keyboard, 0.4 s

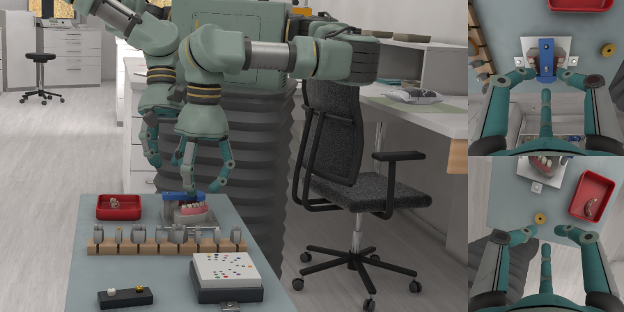R -126 301 1241, 8 94 -32, -100 9 3, 33, tips 0 -25 147, 21 12 146, -21 12 147. L -46 311 1102, -2 100 0, -65 -1 76, 38, tips 0 28 147, 23 -13 147, -23 -13 146. Base. Camera 381, 1 22 97, 100 -6 0

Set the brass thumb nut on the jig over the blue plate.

R> w1 k1 q24 j8 x1 L> r11 w1
